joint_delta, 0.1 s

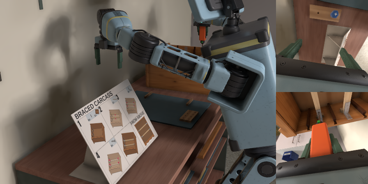R joints 145 86 -103 60 -122 99 -121, 327 -827 298, -2 -42 -91, 100 -5 1, 42. L joints 129 14 -92 57 -76 103 -57, 587 118 333, 1 1 -100, -98 20 -1, 110. Torso joints 464. Base. Camera -43 1412 750, 33 -87 -36, -94 -35 -2

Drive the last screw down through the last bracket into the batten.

R489499493478522485499490 L502493500491499502498500 B500500500
